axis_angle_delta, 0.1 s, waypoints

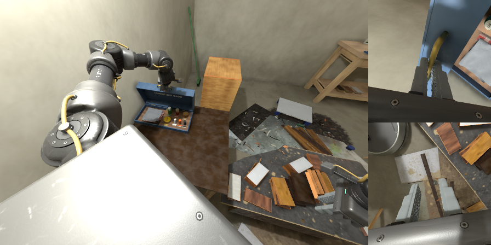R 452 -232 293, 0 -1 -100, 100 0 0, 29. L 548 669 272, 32 59 -74, -69 -39 -61, 8. Head 44 50. Camera 106 53 765, 46 45 -77, 69 -72 0

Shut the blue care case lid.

right position: 0.0 0.1 0.1
left position: -1.4 -0.7 -0.4; rotation: -0.77 0.63 0.11 0.2; gripper: 0.6
head: -0.1 0.0
